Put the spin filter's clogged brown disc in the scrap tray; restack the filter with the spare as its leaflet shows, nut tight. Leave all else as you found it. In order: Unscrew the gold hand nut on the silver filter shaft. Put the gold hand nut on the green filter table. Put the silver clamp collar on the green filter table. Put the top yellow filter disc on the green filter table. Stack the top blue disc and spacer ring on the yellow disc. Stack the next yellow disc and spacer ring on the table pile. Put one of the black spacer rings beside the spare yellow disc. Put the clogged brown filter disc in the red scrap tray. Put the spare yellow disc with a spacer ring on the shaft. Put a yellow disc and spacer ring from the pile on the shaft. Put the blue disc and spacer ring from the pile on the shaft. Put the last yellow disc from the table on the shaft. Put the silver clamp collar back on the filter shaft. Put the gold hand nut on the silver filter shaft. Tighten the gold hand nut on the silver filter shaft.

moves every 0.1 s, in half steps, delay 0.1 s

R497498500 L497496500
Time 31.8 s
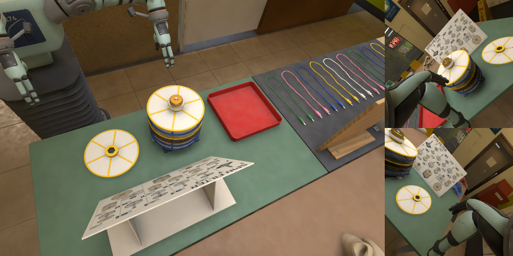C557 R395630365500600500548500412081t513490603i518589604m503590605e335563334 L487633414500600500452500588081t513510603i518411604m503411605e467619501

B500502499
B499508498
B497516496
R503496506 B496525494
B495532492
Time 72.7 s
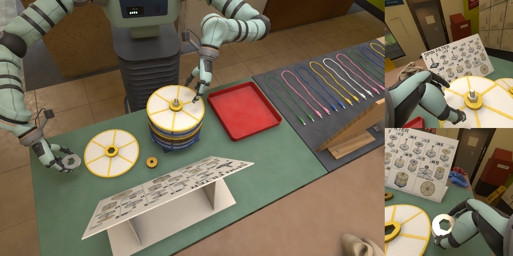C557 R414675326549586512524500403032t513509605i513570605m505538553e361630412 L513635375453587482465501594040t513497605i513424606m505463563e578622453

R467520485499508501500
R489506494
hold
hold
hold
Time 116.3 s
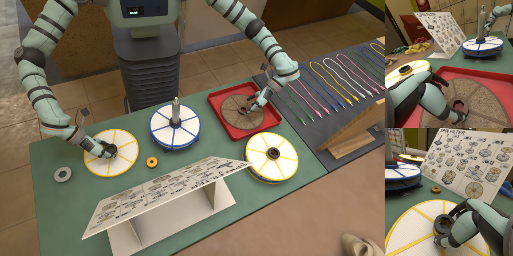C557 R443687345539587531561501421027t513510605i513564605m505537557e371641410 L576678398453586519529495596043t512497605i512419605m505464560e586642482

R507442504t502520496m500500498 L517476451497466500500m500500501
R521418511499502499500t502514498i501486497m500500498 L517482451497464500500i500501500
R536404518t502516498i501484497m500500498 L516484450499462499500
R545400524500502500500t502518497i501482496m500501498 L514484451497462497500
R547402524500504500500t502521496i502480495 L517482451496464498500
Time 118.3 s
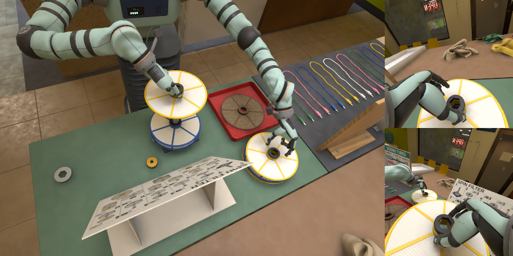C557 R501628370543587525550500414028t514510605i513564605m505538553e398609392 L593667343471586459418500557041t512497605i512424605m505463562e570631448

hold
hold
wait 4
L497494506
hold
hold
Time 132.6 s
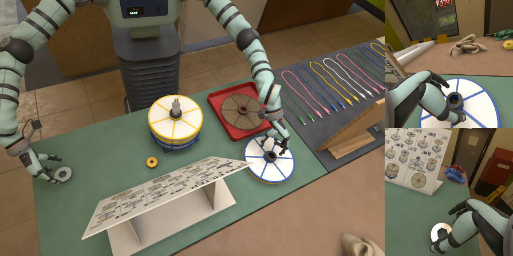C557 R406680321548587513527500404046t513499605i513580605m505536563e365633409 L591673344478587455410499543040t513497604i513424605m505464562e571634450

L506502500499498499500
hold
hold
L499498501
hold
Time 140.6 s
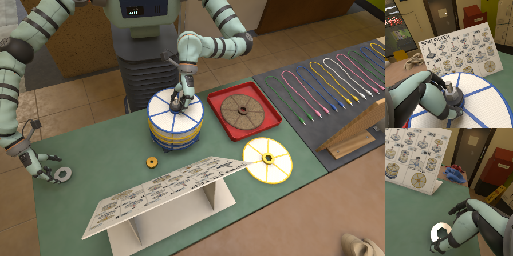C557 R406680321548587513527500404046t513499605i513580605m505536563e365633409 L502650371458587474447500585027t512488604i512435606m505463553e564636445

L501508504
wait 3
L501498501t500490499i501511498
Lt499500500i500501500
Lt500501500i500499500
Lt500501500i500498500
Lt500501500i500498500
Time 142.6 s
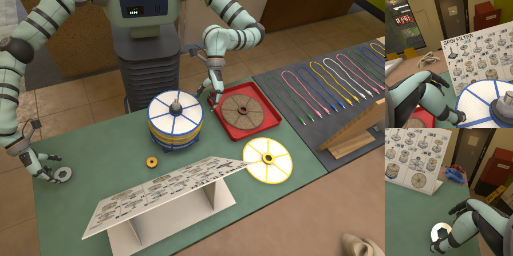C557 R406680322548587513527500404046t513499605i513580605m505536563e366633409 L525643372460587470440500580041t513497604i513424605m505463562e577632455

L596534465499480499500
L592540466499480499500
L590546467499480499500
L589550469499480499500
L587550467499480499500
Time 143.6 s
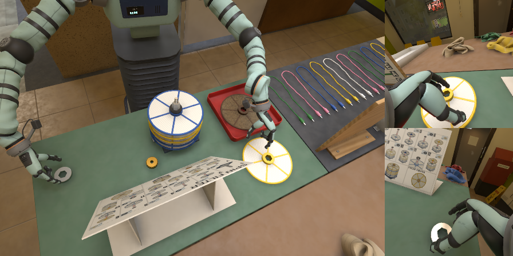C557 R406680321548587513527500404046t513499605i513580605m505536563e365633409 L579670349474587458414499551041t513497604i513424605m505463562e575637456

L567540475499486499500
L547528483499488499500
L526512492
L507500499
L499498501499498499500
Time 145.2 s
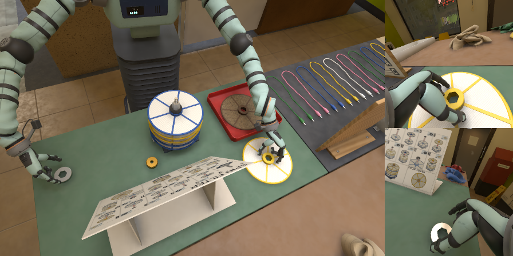C557 R406680321548587513527500404046t513499605i513580605m505536563e365633409 L593687343479587455409500542041t513497604i513424605m505463562e564637445

hold
hold
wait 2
R500514503 Lt500495500i500505500
R498532504 L500496506t500489500i500511500
R498534504500502500500 Lt500489500i500512500
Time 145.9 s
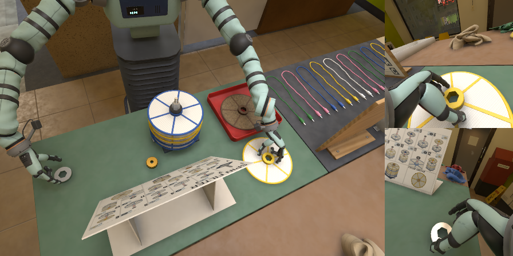C557 R406680321548587513527500404046t513499605i513580605m505536563e366634409 L593687343479587455409500542041t513497604i513424605m505463562e564637445

R501530504 Lt500499500i500501500
R500516503 Lt500494500i501506500m500500499
R500504503 Lt500487498i501513498m500500497
Lt501482497i502518497
Lm500500497
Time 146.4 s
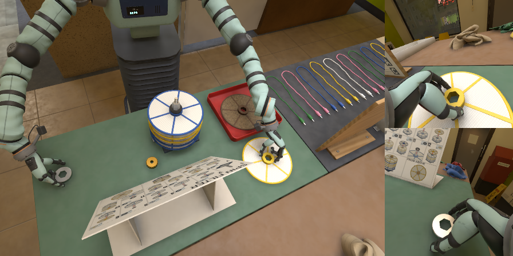C557 R406689322548587513526500404046t513499605i513580605m505536563e369637409 L593687343479587455409500542027t513489605i513434606m505463561e564637446

Lt501480496i502520495m500500497
hold
Lm500500497
L500492503t501480496i501519496
L500470503
L497444506m500500498
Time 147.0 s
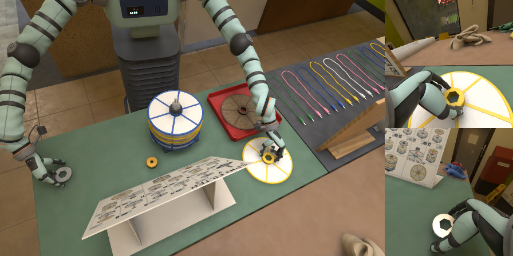C557 R406689322548587513526500403046t513499605i513580605m505536563e368637409 L593687343479587455409500542026t513488604i513435605m506463556e564637446

L488420508500504500500t501486498i501514498m500500498e529480514
L477406511500506500500t501484497i502516497m500500498e531474515
L461406514500510500500t501482497i502518497m500499498e528478518
L449410515499516501500t501480496i502520496
L444412517499518501500
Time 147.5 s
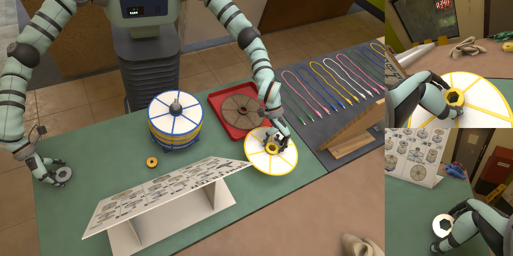C557 R406689322548587513526500403046t513499605i513580605m505536563e368637409 L588667345478587455411501545027t513488604i513434605m506463553e573633451

L441414517501518501500
L437416518501518501500
L434420521500520500500
L426432523501522501500
L419444524501524501500
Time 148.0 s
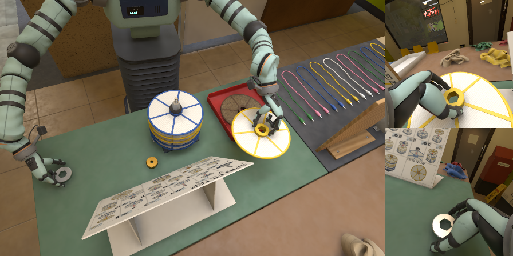C557 R406689322548587513526500403046t513499605i513580605m505536563e368637409 L571644350471587460420501560027t513488604i512434605m506462553e577628454

L411454526501526501500
L407462527501528501500e499486493
L406464525500528503500
L404464527500528503500
L406470528500528500500
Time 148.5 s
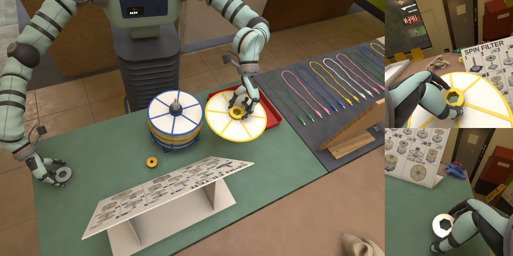C557 R406689322548587513526500403046t513499605i513580605m505536563e369637409 L547633357462587468436500577027t513488604i512434605m506462553e578624453

L403478528500528500500
L400486528501530501500
L402492527501530501500
L403494528501528501500
L406496528501528501500
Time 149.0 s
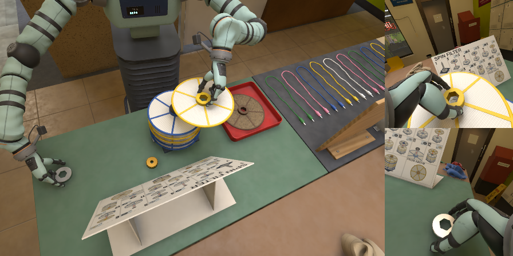C557 R406689322548587513526500403046t513499605i513580605m505536563e369637409 L520628365455587479459501591027t513488604i512434605m506462553e574623448

L426496523500522503500
L446496518500516503500
L471496510500510500500
L491496505
hold
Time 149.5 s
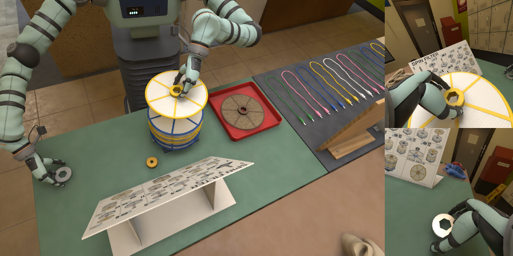C557 R406689322548587513526500403046t513499605i513580605m505536563e369637409 L502628371452587488476500597027t513488604i512434605m506462553e568624443

hold
hold
Lt500480496i503520496
hold
L504498502
hold
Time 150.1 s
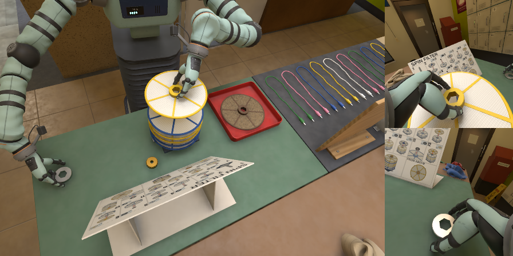C557 R406689322548587513526500403046t513499605i513580605m505536563e369637409 L501628371452587488476500597027t512487604i513434605m506462553e568624443

hold
hold
L500516503
L499536501
R503496503 L500540503
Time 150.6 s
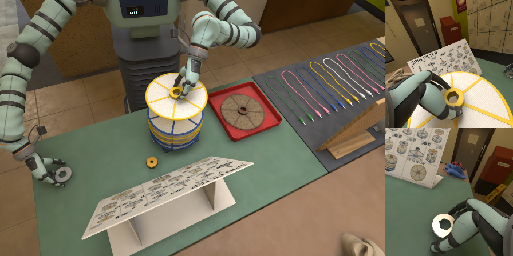C557 R406689322548587513526500403046t513499605i513580605m505536563e369637409 L502632371452587488476500597027t512487604i513434605m506462553e569625444

L503540503
L500536503
L500532503
L500528503
L503524503
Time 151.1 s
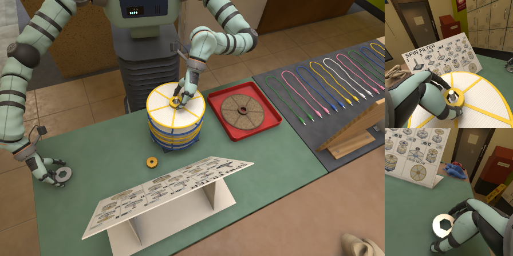C557 R406689321548587513526500403046t513499605i513580605m505536563e369637409 L502643371452587488476500597027t512487604i513434605m506462553e568632446

L503516503t503480496
hold
L501500504
hold
hold
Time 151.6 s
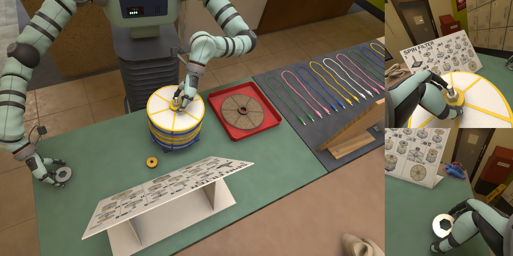C557 R406689321548587513526500403046t513499605i513580605m505536563e369637409 L502646371452587488476500597027t513487604i513434605m506462553e568635448

Rt500502500i500498500 L501498501t501485498i501515498
R501496504500498500500t500507500i500492500 Lt500495500i500505500
Rt500511500i500489500 Lt500501500i500499500
Rt500510500i500490500 Lt500501500i500499500
R501494501500502500500t500503500i500497500 Lt500502500i500498500
Rt500509500i500491500m500500498 Lt500502500i500498500
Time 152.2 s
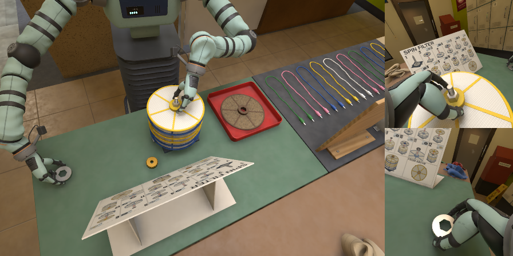C557 R406689322548587514527500404034t513507605i513571606m505536563e369637409 L502646371452587488476500597030t513489604i513432606m506462553e568635448

Rt501516498i501483498m500500497 Lt499506500i500494500m500500501
Rt501518498i501482498 L504494504t499510500i500489500m500501505
Rt501520497i502480497m500500497 L520480509t499511499i500489499e508498506
R501492504i502480497m500500497 L541462514t500505499i500495499m500500505
R505470506 L563448520499504501500t500501500i500501500m500500505
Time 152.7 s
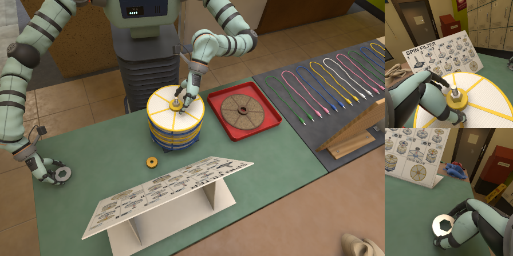C557 R406689321548586513526500404032t513508605i513570606m505536559e369637409 L505643371452587488476500597045t513499604i513421605m506463557e569635448

R511446509499498501500m500500497 L581444528499506501500t500498500
R535436522500492500500e479468501 L591456535500512500500m500501503
R560434534500488500500 L596468541501518499500
R574438541500486500500m500500498 L601476543501522501500
R578440542501486499500 L601480543501522501500e532494560
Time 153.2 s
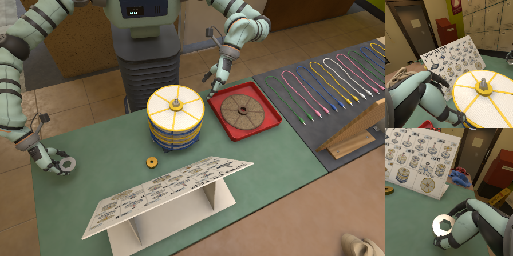C557 R416675327547587516532500405032t512508604i513570606m505536555e363630410 L528632380451587493487500599042t513498604i513423606m506464562e583627461

R578442542501486499500 L599482541500522500500e524496552
R576442543499484499500m500501499 L596482541500522500500e520490544
R579442544500484497500 L580484535501518499500e515490530
R578444542501486499500 L557488526501514499500
R578444542500486500500 L529494514
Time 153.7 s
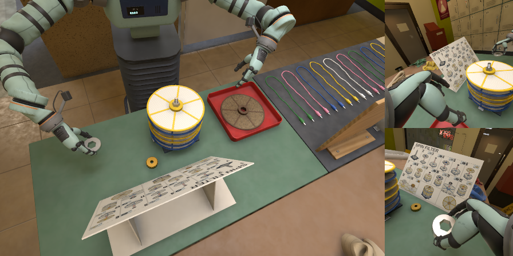C557 R435661337545587521544499410033t512508604i513570606m505537553e362624408 L552628389450587502505501600042t513498604i513423606m506464562e590625475

R576442543500484500500 L510496505
R575442542501484499500
R575444542501486499500 L497496503500500500500
R576444543501486499500
R579444544500484500500 L500498503
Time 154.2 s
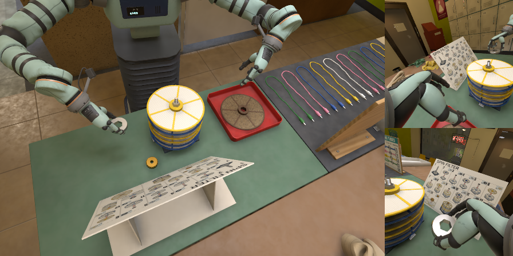C557 R459645349541587528557500418033t512508604i513570606m505537553e369618402 L556628390450587504508500600042t513498604i513423606m506464562e591624477

R579448544500484500500
R578450545500486497500
R579456546499486499500
R582462546500484500500
R585474547500484500500
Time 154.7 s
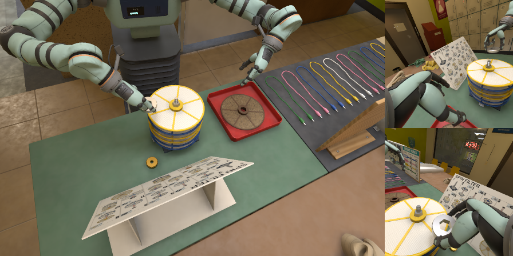C557 R482632361536587534568500427033t512508604i513570606m505537553e383612396 L556628390450587504508500600042t513498604i513423606m506464562e591624477

R583486545499484499500
R568492540499488499500
R547496530501492499500
R524496516
R504496507499498499500
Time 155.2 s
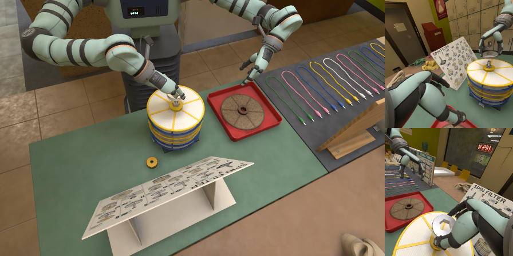C557 R501630370532587538576501435033t512508604i513570606m505537553e400611392 L556628390450586504508500600042t513498604i513423606m506464562e591624477

hold
Rt503519498m500501499
R497498500
hold
hold
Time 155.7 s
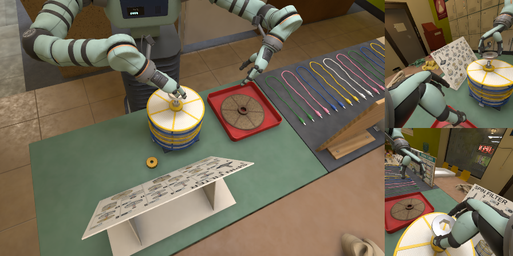C557 R501630370532587538577500436033t513508605i513570606m505538553e401611392 L556628390450587504508500600042t513498604i513423606m506464562e591624477

Rt501520498
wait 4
R494498500 L493496501
R493498501
Rt500520497
hold
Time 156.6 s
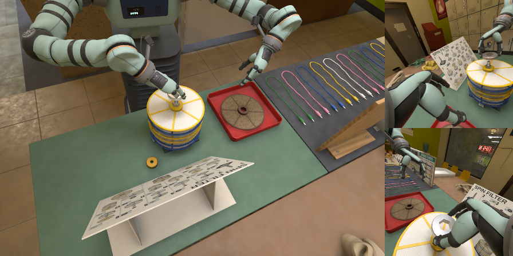C557 R501630370532587538577500436033t514508605i513570605m505538552e400611392 L556628390450587504508500600042t513498604i513423606m506464562e591624477

hold
R499514501500504500500
R499532501500506500500
R499538501501504499500
R499538501500502500500
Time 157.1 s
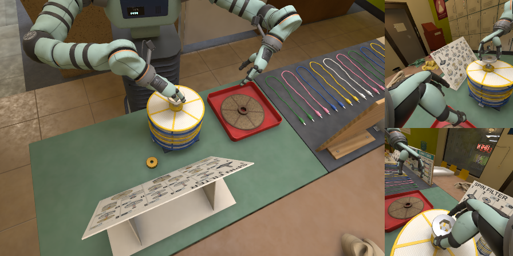C557 R501635370533587537575500434033t513508605i513570605m505538552e400613392 L556628390450587504508500600042t513498604i513423606m506464562e591624477

R497534503
R497526503
R497516503
hold
R497500503
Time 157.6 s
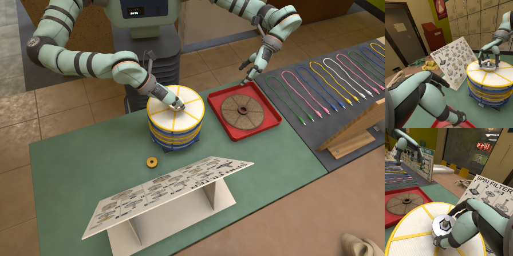C557 R501643370533587537574500433033t513508605i513570606m505538552e399618393 L556628390450587504508500600042t513498604i513423606m506464562e591624477

hold
R497498500
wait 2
Rt500515498i501485498
Rt500505500i500495500
Rt500499500i500501500
Rt500499500i500501500
R497498503t500498500i500502500
Rt500498500i500502500
Rt500495500i500506500m500499502
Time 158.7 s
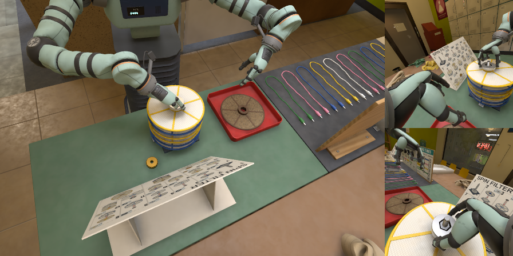C557 R501643370533587537574500433036t513506605i513572605m505538552e399618393 L556628390450587504508500600042t513498604i513423606m506464562e591624477

R496494498t500494500i500507500m500499505
R485478487m500498506
R470460471m500499506
R458452452494496503500m500500505
R452452438489492505500
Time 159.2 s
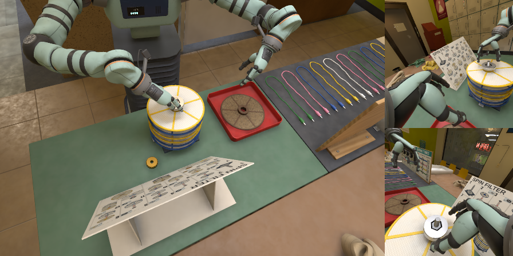C557 R497638365533587536575500433046t513499605i513579606m505536559e398616393 L556628390450586504508500600042t513498604i513423606m506464562e591624477

R461474438483488511500m500500502
R472498444474484516500
R478512450471482519500m500500501
R479514451471482519500
R478516450473482518500
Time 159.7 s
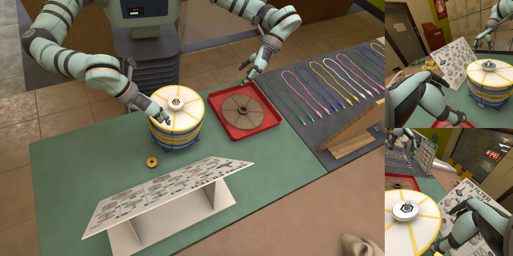C557 R488636350518596523583498444046t513499605i513579606m505536562e401611392 L556628390450587504508500600042t513498604i513423606m506464562e591624477

R477520453473482518500
R480544458474486516500
R485572467480488511500
R491592481489492505500
R494602497
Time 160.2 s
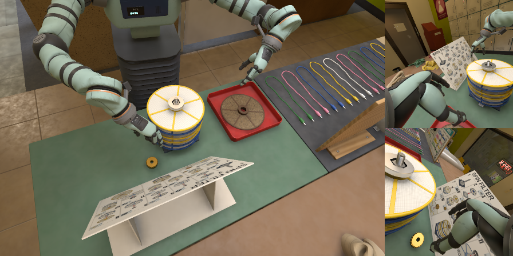C557 R482647336501600502591500458046t513499605i513579606m505537562e406614392 L556628390450587504508500600042t513498604i513423606m506464562e591624477

R496606501
R497602503e514546512
R497582503
R498558504
R498532504
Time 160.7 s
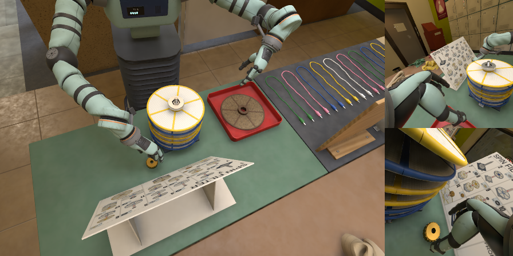C557 R482677335500600501591500459046t513499605i513579606m505537562e408628395 L556628390450587504508500600042t513498604i513423606m506464562e591624477

hold
R497498503
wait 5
Rt499498500i501503500m499501510
Rt499494500i503507500m498512529
Rt500492499i504508499m498537540
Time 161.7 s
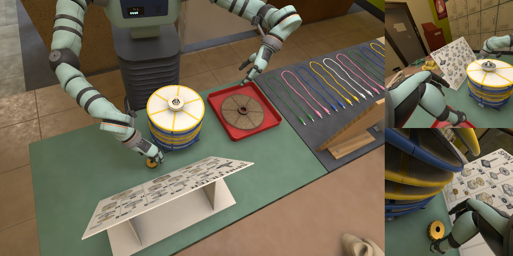C557 R482680335500600501591500459046t513499605i513580606m505537563e409630396 L556628390450587504508500600042t513498604i513423606m506464562e591624477

Rt500493499i504506499m499549532
Rm500537514
Rm500522501
Rm500510499
Rt500499500
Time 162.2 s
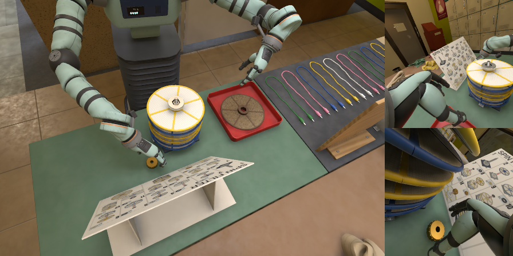C557 R482680335500600501591500459081t513490603i518589604m503584606e409630396 L556628390450587504508500600042t513498604i513423606m506464562e591624477

hold
Rt500505501i500498500m500498500
R496510501499500501500t500512501i500493501m500492500
R494528503t500513501i500488501m500488500
R496534501i500487501m500488500
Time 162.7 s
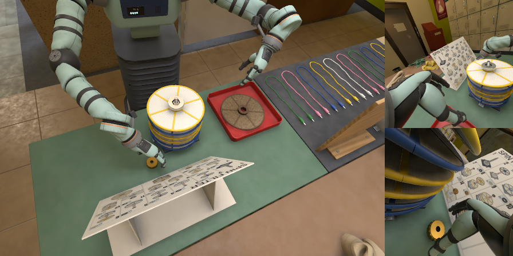C557 R482681335500600500591500459080t512493604i518586605m503587605e409630396 L556628390450587504508500600042t513498604i513423606m506464562e591624477

R497532503t500507500i500495500m500490500
R497520503i500497500m500495500
R497506503t500502498i500497500m500496500
Rt500498500i500495500m500497500
Rt500501500i500501500m500499500
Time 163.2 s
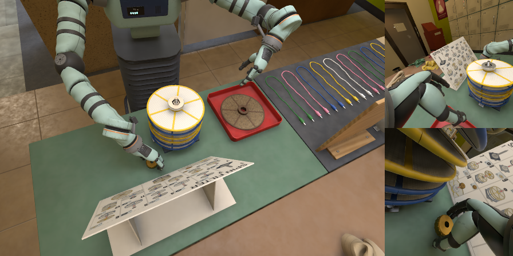C557 R481689335500600500591500459056t512505604i518574606m503573605e411634397 L556628390450587504508500600042t513498604i513423606m506464562e591624477

Rt500503500i500501500m500499500
Rt501511500i500496500m500497500
Rt501500500i500501500m500501500
Rt500498500i500499500m500501500
Ri500501500
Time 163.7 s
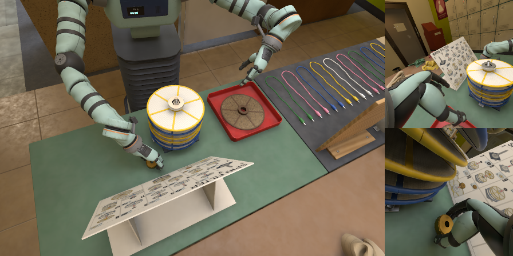C557 R481689335500600500591500459049t513510605i518572606m503571605e411634397 L556628390450587504508500600042t513498604i513423606m506464562e591624477

hold
Rt500501500m500498500
Rt500507500i500495500m500493500
R500498503t500511500i500490500m500488500
Rt500511500i500490500
R498496504t500503500i500495500m500499500
Rt500502499i500498499m500499499
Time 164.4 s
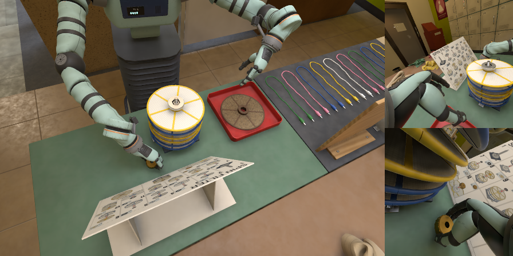C557 R482689335500600500591500459038t513514605i518565606m503564606e411634397 L556628390450587504508500600042t513498604i513423606m506464562e591624477

Rt501510498i500494499m500496499
Rt501518496i500489497m500493498
Rt501520496i500488498m500493498
Rt501520496i499487497m501492498
R497494503
